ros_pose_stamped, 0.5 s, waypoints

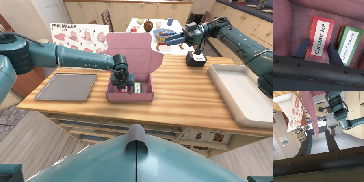R 595 -149 1076, -2 97 -26, -100 -1 2, 35. L 521 70 833, 25 1 -97, -1 -100 -1, 49. Base. Head 0 48. Camera 108 0 1273, 67 0 -74, 0 -100 0
right_pose: {position: {x: 0.5950, y: -0.1492, z: 1.0759}, orientation: {x: -0.559, y: 0.563, z: 0.439, w: 0.422}}
right_gripper: {position: 0.0352}
left_pose: {position: {x: 0.5212, y: 0.0703, z: 0.8334}, orientation: {x: -0.992, y: 0.005, z: -0.124, w: 0.005}}
left_gripper: {position: 0.0491}
base: {forward: 0.0000, left: 0.0000, turn_left: 0.000}
head: {pan: -0.001, tilt: 0.839}

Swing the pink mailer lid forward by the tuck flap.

right_pose: {position: {x: 0.5950, y: -0.1491, z: 1.0760}, orientation: {x: -0.559, y: 0.563, z: 0.439, w: 0.422}}
left_pose: {position: {x: 0.5213, y: 0.0718, z: 0.8345}, orientation: {x: -0.992, y: 0.006, z: -0.124, w: 0.005}}
left_gripper: {position: 0.0601}
base: {forward: -0.0001, left: 0.0000, turn_left: 0.000}
